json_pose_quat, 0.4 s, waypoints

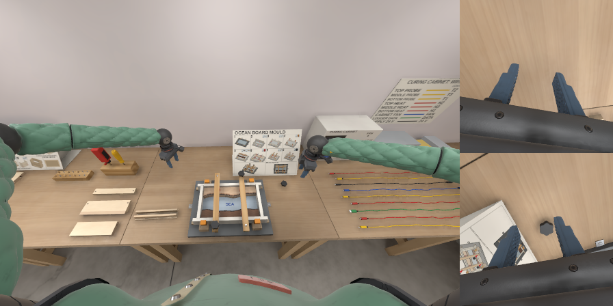R 666 -407 139, 0 0 -100, -99 15 0, 50. L 761 348 105, -1 0 -100, -93 38 1, 50. Base. Head 0 46. Camera 146 0 835, 69 0 -72, 0 -100 0
{"right": {"position": [0.666, -0.407, 0.139], "rotation": [0.000, 0.653, -0.757, -0.003], "gripper": 0.050}, "left": {"position": [0.761, 0.348, 0.105], "rotation": [0.003, 0.557, -0.830, -0.001], "gripper": 0.050}, "base": [0.000, 0.000, 0.000], "head": [-0.001, 0.799]}

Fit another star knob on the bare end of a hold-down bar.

{"right": {"position": [0.665, -0.408, 0.140], "rotation": [0.000, 0.652, -0.758, -0.003]}, "left": {"position": [0.842, 0.409, 0.087], "rotation": [0.000, 0.773, -0.635, -0.003]}, "head": [0.000, 0.796]}
